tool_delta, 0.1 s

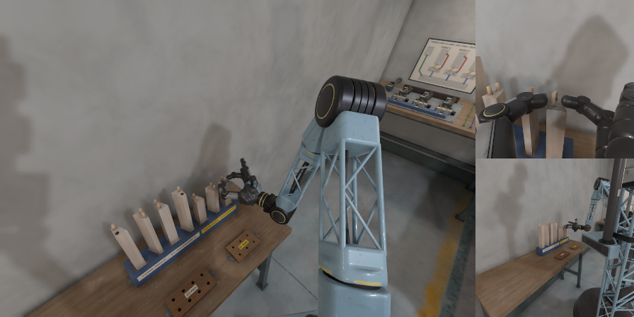R -56 670 667, -82 -1 57, 57 1 82, 21, tips 0 -24 158, 30 123 158, 0 21 160, -30 124 157. Base. Camera 909, 0 64 77, 100 0 0

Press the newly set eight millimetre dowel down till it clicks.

R508500499t500500500i500501499m500500500r500500499 B500500500
